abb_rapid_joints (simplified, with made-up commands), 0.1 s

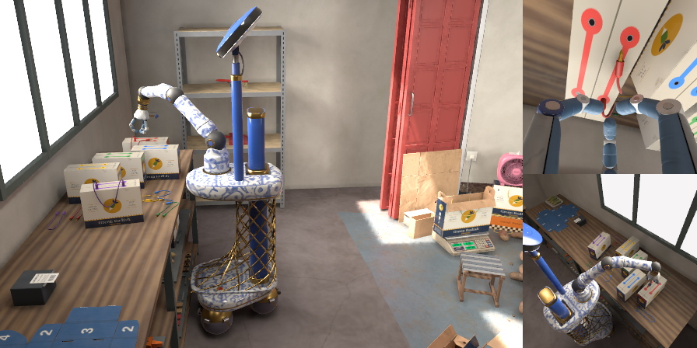R joints 30 43 -24 60 28 75 -133, 537 -370 243, 20 6 -98, 18 98 10, 20, tips 0 -18 133, 16 9 132, -16 9 132. Torso joints 572. Base. Camera -38 2438 1039, -6 -93 -36, -100 6 -1
MoveAbsJ [29.8,43.3,-24.2,60.4,28.3,75.1,-132.7], v10, fine, tool0;
g_MoveTo 20.3;
Set_thumb [0.0,-18.0,132.8];
Set_index [15.7,9.0,132.3];
Set_middle [-16.0,9.2,132.3];
Set_torso [572.0];
Set_base [0.0,0.0,0.0];

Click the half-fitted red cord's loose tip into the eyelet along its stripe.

MoveAbsJ [29.5,44.0,-24.9,59.4,26.4,77.8,-135.4], v80, fine, tool0;
Set_thumb [0.0,-18.4,132.8];
Set_index [15.5,8.8,132.2];
Set_middle [-16.1,9.7,132.3];
Set_base [0.1,-0.1,0.0];
